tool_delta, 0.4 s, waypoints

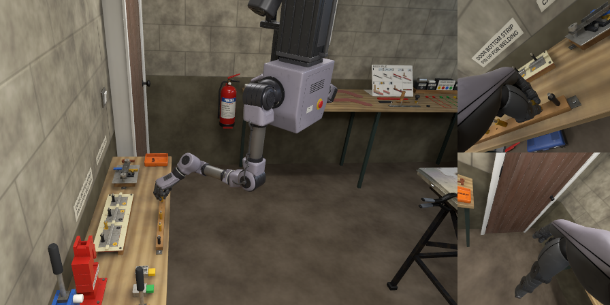R 196 676 2036, 0 100 0, -78 0 62, 96, tips 15 -12 123, 26 105 124, 5 106 125, -16 106 122, -40 102 103. L -260 988 1405, -12 99 -3, 95 13 29, 2, tips 16 -37 124, 21 -53 125, 5 -55 126, -11 -40 63, -27 -37 56. Base. Camera 1892, 3 46 89, 100 -5 0

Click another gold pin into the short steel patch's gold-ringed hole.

R500500500 L509439481500500500498t502477491i499509496m500514492r500499496l500499497 B500500500
